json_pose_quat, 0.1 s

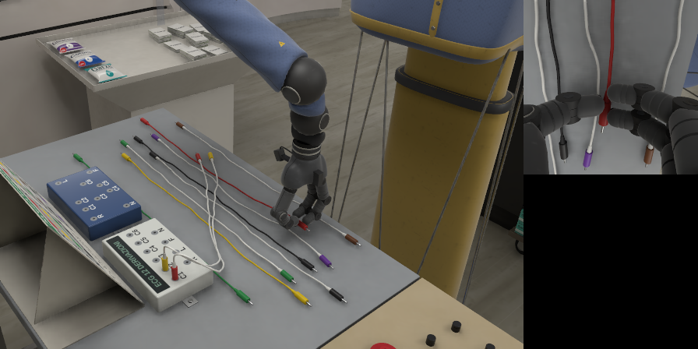R 506 -25 27, 1 0 -100, -99 14 -1, 2, tips 0 -18 158, 15 6 160, -15 7 160. Base. Camera 1382 607 836, -64 -55 -54, -67 75 3
{"arm": {"position": [0.506, -0.025, 0.027], "rotation": [0.001, -0.656, 0.755, -0.004], "gripper": 0.002, "thumb": [0.000, -0.018, 0.158], "index": [0.015, 0.006, 0.160], "middle": [-0.015, 0.007, 0.160]}, "base": [0.000, 0.000, 0.000]}

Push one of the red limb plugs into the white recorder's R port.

{"arm": {"position": [0.507, -0.025, 0.042], "rotation": [0.000, -0.656, 0.755, -0.004], "gripper": 0.000, "thumb": [0.000, -0.013, 0.156], "index": [0.015, 0.001, 0.158], "middle": [-0.015, 0.002, 0.158]}}
